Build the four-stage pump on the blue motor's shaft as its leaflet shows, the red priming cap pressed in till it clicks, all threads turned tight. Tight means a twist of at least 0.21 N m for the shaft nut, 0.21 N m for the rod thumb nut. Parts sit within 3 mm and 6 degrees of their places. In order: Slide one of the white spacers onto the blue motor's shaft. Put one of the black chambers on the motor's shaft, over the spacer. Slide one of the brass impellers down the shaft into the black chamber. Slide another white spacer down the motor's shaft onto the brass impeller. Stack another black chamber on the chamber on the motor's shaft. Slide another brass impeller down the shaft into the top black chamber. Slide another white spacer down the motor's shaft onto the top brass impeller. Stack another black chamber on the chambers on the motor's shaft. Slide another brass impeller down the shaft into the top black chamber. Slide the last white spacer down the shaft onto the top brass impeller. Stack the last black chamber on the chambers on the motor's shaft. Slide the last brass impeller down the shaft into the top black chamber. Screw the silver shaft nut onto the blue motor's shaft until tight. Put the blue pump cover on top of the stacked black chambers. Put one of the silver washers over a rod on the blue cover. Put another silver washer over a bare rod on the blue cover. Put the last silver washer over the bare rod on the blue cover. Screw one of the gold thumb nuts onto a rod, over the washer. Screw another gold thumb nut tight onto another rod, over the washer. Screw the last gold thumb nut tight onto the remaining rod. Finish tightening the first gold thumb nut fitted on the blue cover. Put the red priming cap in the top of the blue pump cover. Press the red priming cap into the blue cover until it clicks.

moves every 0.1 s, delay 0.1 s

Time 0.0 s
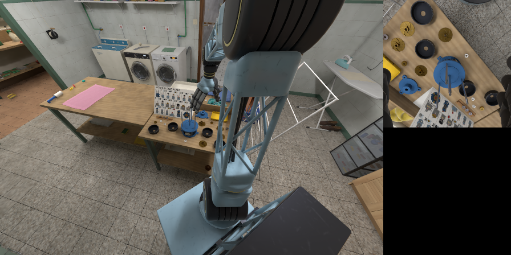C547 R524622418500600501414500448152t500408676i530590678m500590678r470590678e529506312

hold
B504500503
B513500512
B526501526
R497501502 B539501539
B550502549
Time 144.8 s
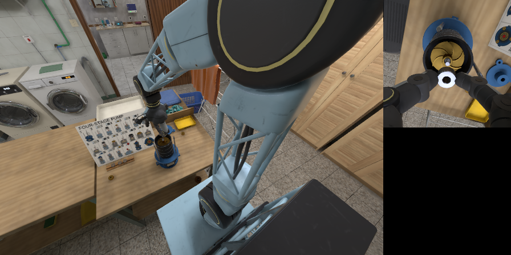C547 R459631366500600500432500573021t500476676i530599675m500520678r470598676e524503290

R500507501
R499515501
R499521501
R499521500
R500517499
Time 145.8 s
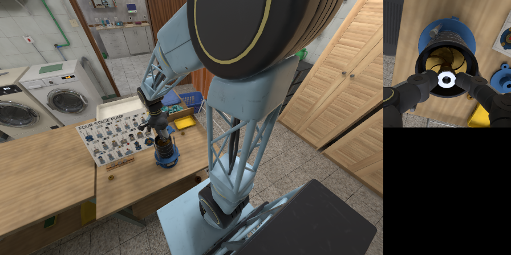C547 R458643366500600500435500576021t500476676i530598675m500520678r470598676e519504296

R501500500500542500500
R501500500500544500500
R501500500500544500500
R501500500501544500500
R501500499501544499500
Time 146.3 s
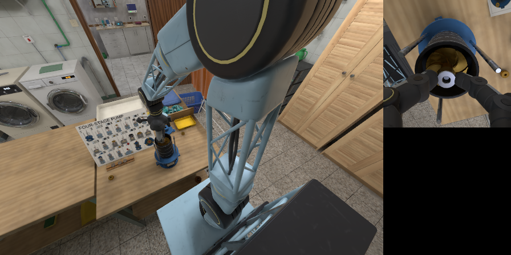C547 R459643366500600500501500600021t500476676i530598675m500520678r470598676e518504296

R501500499500544499500
R501500499500544500500
R501500499500544500500
R501500499500544500500
R501500499500544500500
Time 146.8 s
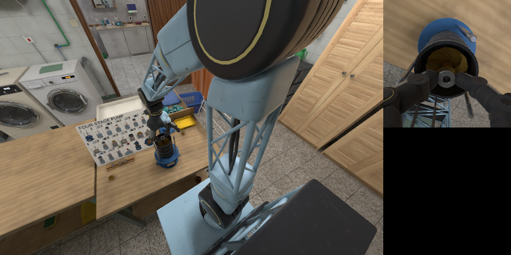C547 R459643366500600500571500571021t500476676i530598675m500520678r470598676e519504296

R501500499500544500500
R500500499500544500500
R500500499500544499500
R500500498500545499500t500505498m500492497
R500500498500545499500t500501500m500499500
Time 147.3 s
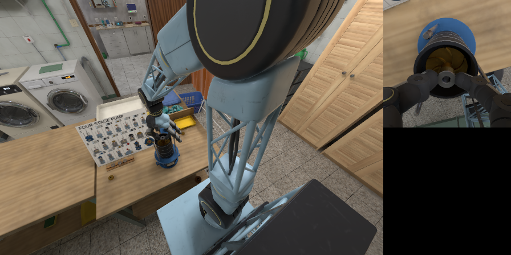C547 R459643366500600500600500493021t500476676i530598675m500520678r470598676e518504296

R500500498500543500500t500499500m500501500
R500500499500530500500
R500501500500514500500t500499500m500501500
hold
R500500500t500496500m500504500
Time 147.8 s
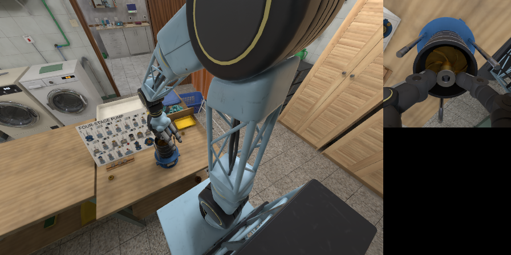C547 R459643365500600500588500452025t500473676i530598675m500522678r470598676e518504296

Rt500495499i500513492m500506499r500513492
Rt500495499i500519488m500505500r500515491
Rt500499500i500519487r500516490
R500500500500493500500i500513490r500514489
R500501500500478500500i500509493r500512491
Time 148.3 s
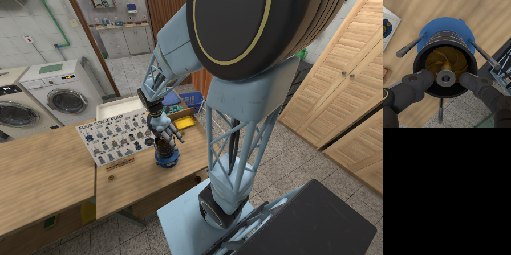C547 R459643365500600500588500453035t500469676i530616664m500527678r470613666e518504296

R500501500500464500500t500501500i500506495r500509492
R500502500500457500500r500506495
R500501501500456500500i500502498
R500501501500456501500
R500501501500456501500
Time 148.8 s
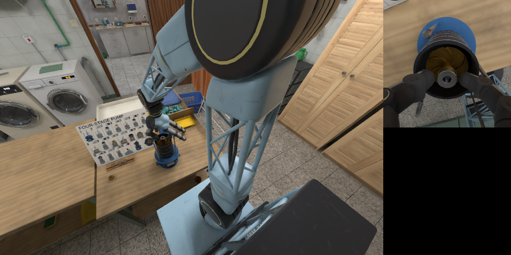C547 R459644366500600500599500516034t500470676i530624658m500528678r470624657e518504296

R501501500500456500500
R500501500500456500500
R500500501499456500500
R500500501499456500500
R500500501500456500500
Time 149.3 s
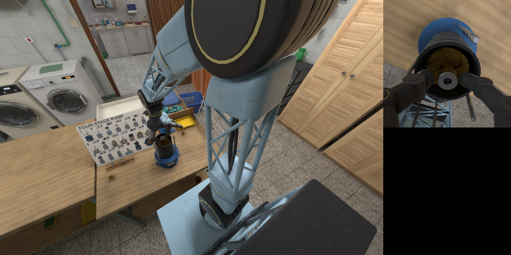C547 R459644366500600500560500580034t500470676i530625657m500528678r470625657e518504297

R500500500500457500500
R500500500500457500500
R500500500499456500500
R500500500499456500500
R500499500500456501500
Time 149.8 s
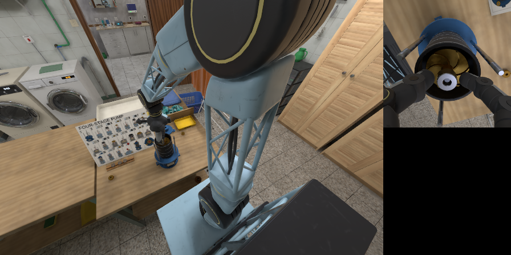C547 R458644366501600500487500599034t500470676i530625657m500528678r470625657e518504297

R500500500500456501500
R500500500500456500500
R500500500500457500500
R500500501500457500500
R500500500499456500500
